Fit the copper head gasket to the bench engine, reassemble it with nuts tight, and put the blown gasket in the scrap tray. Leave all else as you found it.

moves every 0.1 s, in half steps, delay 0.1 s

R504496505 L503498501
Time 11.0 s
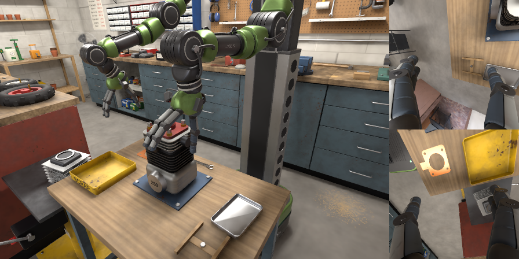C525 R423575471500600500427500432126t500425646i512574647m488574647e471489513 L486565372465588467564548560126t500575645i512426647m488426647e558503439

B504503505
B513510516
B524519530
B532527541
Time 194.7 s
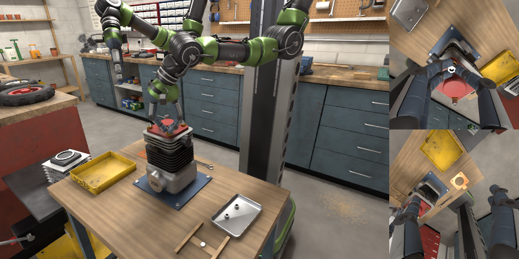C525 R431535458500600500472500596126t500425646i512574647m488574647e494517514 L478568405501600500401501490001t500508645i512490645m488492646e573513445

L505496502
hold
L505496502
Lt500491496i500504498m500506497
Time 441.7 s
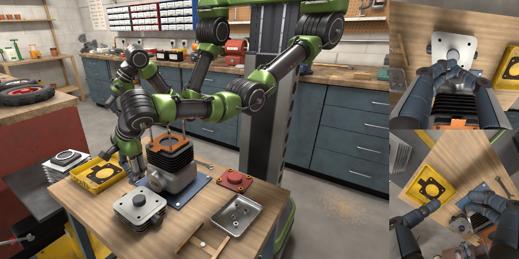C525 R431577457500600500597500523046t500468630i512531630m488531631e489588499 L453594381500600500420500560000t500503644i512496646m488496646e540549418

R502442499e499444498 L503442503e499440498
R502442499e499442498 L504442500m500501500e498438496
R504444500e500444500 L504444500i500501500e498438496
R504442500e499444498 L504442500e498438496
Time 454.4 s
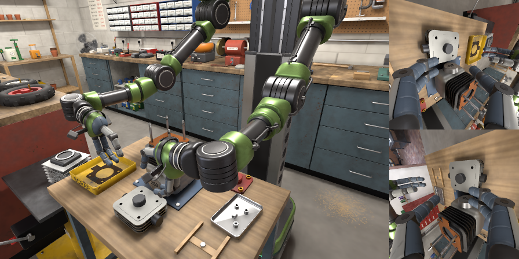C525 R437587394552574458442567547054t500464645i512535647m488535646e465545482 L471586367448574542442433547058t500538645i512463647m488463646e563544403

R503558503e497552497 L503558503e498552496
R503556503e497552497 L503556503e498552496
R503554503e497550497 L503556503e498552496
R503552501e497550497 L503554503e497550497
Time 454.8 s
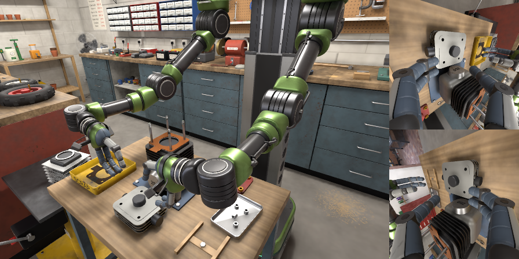C525 R438597395552574458442567547054t500464645i512535647m488535646e465555482 L471596367448574542442433547058t500538645i512463647m488463646e563554403

R503554501e497550497 L503554503e497550497
R503556501e497550497 L503554501e497550497
R503556503e497552497 L503556501e497550497
R503556503e497552497 L503556501e497550497
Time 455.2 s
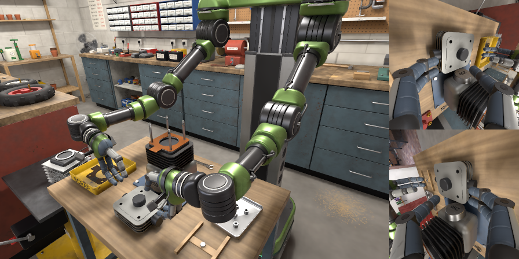C525 R438606394552574458442567547054t500464645i512535647m488535646e465564482 L471606367448574542442433547058t500538645i512463647m488463646e563563403

R503554503e497550497 L503556503e497550497
R503552501e497548497 L503552503e497550497
R503546501e497550497 L503546503e499552498
R503536501e498546496 L503536501e499546498
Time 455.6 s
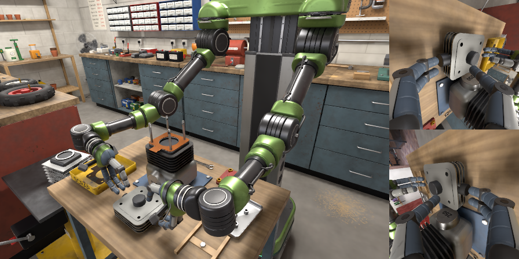C525 R438615395552574458442567547054t500464645i512535647m488535646e465574482 L471615367448574542442433547058t500538645i512463647m488463646e563573403

R503524501e498532496 L503524501e498532496
hold
hold
L502500504
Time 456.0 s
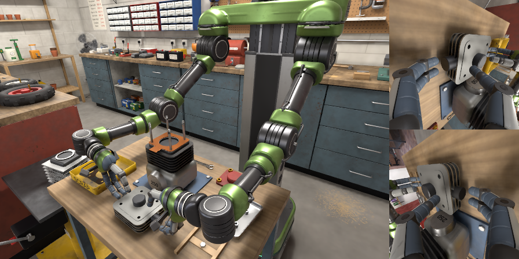C525 R438619394552574458442567547054t500464645i512535647m488535646e465581482 L471619367448574542442433547058t500538645i512463647m488463646e563580403

hold
hold
R508508499 L500508504
R514514496 L497514508
R517518493 L494518511
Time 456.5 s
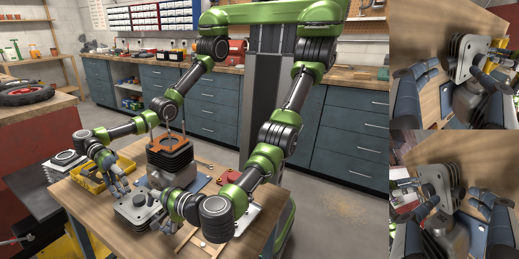C525 R438619394552574458442567547054t500464645i512535647m488535646e465581482 L471619368448574542442433547058t500538645i512463647m488463646e563580403

R517514493 L492514512
R513508495 L492508512
R511504495 L493502509
R509500496 L495500509
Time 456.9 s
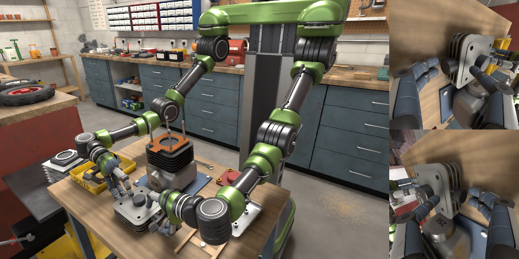C525 R440622393552574458442567547054t500464645i512535647m488535646e466582481 L469622369448574543442433547058t500538645i512463647m488463646e562579404

R511500495 L495500509
R511500495 L495500509
R511500495 L495498509
R511500495 L495498509
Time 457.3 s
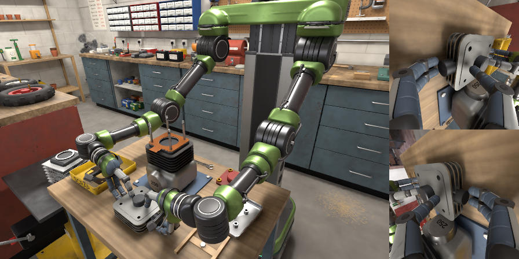C525 R441622392552574458442567547054t500464645i512535646m488535646e467582481 L468622370448574542442433547058t500538645i512463647m488463646e562579404

R510500494 L496500510
L495500509i500502500m500502500
Li500503500
Ri500497500 Li500504500m500504501
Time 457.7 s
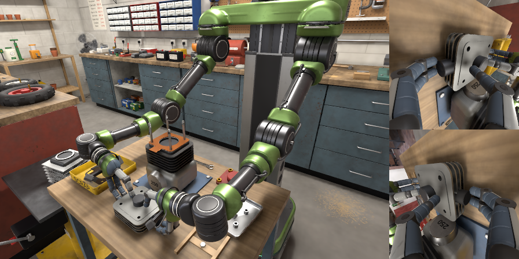C525 R441622392551575458442566547056t500464645i512537646m488537646e467582481 L467622370449575542442434547061t500538645i512460646m488460646e561579405

Rm500497500 Lm500505501
Ri500496501 Li500505501m500506501
Ri500495501 Li500506500
R509502496t500505500i500500501m500499500 L497502508i500506500m500506500
R513502495m500500501 L496502510i500507500m500507500
R515502494t500505500m500500501 L492500512
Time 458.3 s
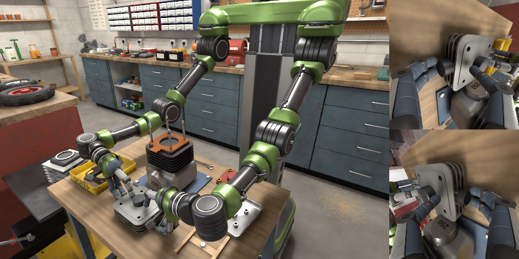C525 R441622392551575458442566548054t500466645i512538646m488537646e467582481 L467622370449575542442434547060t500538645i512461647m488461647e561579404

R516502491t500504499i500494500m500495500 Li500507500m500507500
R516504491t500511497i500487498m500487498 L491500515m500508500
R518504490t500518494i500479497m500480496 L491500515i500508500
Rt500518494i500479496m500479496 L491500515i500508500m500509500
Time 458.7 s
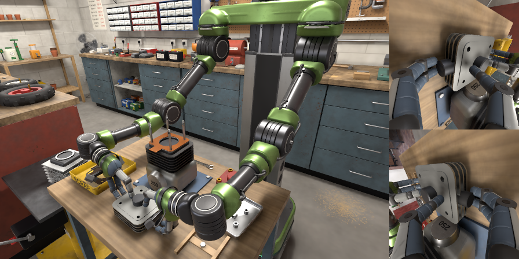C525 R442622391551575458442566548047t500473644i512538646m488537646e468583481 L467622371449575542441434547060t500538645i512461647m488461647e561579405

R513502495t500515495 Li500509500
Rt500513496
Rt500512497 Li500510500m500510500
L496500510
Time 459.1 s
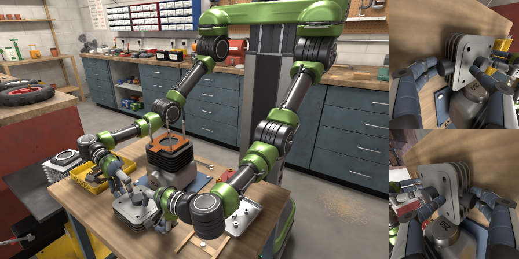C525 R443622390553573457443568546044t500476642i512537646m488537646e467583481 L466622371449576541441434548060t500538645i512461647m488461647e561579405

Li500510499m500511499
Li500510499
Li500510499
Li500510499m500511499
R513500495t500510498 L496496510
R513498495 L494494511i500510499
R513494495 L495488513
R513492495 L495484513i500511499
